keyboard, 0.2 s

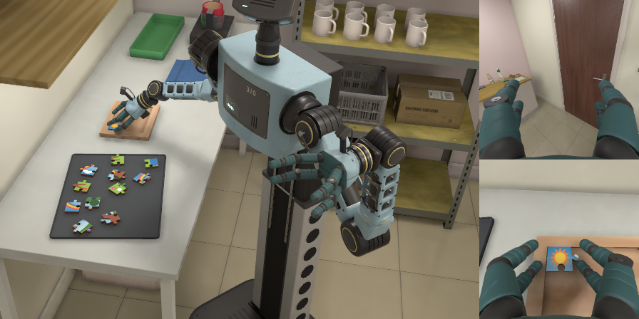R -405 1334 1975, -76 65 5, 7 0 100, 59, tips 19 -38 131, 19 38 131, -19 35 131, -19 -35 131. L 136 753 913, -84 7 -53, -52 12 84, 112, tips 19 66 131, 19 -66 131, -19 -66 131, -19 66 131. Base. Camera 1381, 3 60 80, 100 -4 0

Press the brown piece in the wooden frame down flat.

R> r1
